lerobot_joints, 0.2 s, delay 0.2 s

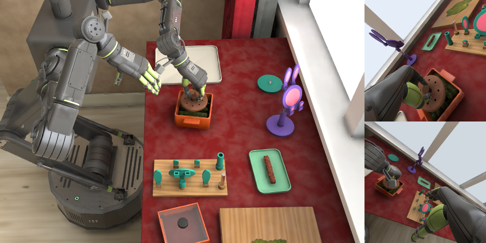R joints 126 75 -66 130 -76 109 -120, 299 -293 320, -1 0 -100, 100 -7 -1, 96, tips 15 -12 123, 21 106 124, 4 106 125, -13 107 122, -28 104 102. L joints 97 5 -94 95 61 -73 73, 466 -125 100, 0 0 -100, -92 40 0, 9, tips 15 -30 124, 15 -62 125, 6 -45 62, -10 -42 56, -22 -41 51. Torso joints 321. Base. Camera 467 -1131 1142, -3 65 -76, 100 4 0
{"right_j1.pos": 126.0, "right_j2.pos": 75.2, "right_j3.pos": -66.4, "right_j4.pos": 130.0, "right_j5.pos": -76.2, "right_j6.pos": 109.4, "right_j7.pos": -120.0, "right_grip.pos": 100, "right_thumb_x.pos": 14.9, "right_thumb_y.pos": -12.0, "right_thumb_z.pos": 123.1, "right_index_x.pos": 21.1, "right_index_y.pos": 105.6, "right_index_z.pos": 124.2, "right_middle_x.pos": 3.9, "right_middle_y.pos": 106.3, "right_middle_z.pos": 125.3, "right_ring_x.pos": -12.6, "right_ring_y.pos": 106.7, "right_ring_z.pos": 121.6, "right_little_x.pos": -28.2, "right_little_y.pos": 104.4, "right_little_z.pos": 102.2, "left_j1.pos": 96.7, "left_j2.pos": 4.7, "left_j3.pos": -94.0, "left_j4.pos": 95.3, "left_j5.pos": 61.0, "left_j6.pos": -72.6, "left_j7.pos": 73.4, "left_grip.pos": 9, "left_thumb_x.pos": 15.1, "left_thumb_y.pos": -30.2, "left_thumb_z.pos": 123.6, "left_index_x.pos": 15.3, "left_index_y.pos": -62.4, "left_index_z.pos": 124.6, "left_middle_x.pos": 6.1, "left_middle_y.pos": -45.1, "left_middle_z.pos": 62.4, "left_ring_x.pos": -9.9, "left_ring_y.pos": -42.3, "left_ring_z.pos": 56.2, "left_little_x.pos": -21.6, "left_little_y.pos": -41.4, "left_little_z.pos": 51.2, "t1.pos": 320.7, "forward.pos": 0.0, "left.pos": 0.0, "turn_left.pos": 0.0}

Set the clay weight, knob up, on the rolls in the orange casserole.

{"right_j1.pos": 126.0, "right_j2.pos": 75.2, "right_j3.pos": -66.4, "right_j4.pos": 130.1, "right_j5.pos": -76.2, "right_j6.pos": 109.4, "right_j7.pos": -120.0, "right_grip.pos": 100, "right_thumb_x.pos": 14.9, "right_thumb_y.pos": -12.0, "right_thumb_z.pos": 123.1, "right_index_x.pos": 21.1, "right_index_y.pos": 105.6, "right_index_z.pos": 124.3, "right_middle_x.pos": 3.9, "right_middle_y.pos": 106.3, "right_middle_z.pos": 125.3, "right_ring_x.pos": -12.6, "right_ring_y.pos": 106.7, "right_ring_z.pos": 121.6, "right_little_x.pos": -28.2, "right_little_y.pos": 104.3, "right_little_z.pos": 102.2, "left_j1.pos": 93.7, "left_j2.pos": 4.4, "left_j3.pos": -96.0, "left_j4.pos": 94.7, "left_j5.pos": 57.6, "left_j6.pos": -70.9, "left_j7.pos": 74.4, "left_grip.pos": 0, "left_thumb_x.pos": 16.1, "left_thumb_y.pos": -41.2, "left_thumb_z.pos": 120.6, "left_index_x.pos": 16.3, "left_index_y.pos": -52.4, "left_index_z.pos": 121.6, "left_middle_x.pos": 6.0, "left_middle_y.pos": -45.1, "left_middle_z.pos": 62.3, "left_ring_x.pos": -10.0, "left_ring_y.pos": -42.5, "left_ring_z.pos": 55.9, "left_little_x.pos": -21.3, "left_little_y.pos": -41.4, "left_little_z.pos": 51.2, "t1.pos": 320.7, "forward.pos": 0.1, "left.pos": 0.2, "turn_left.pos": 0.0}
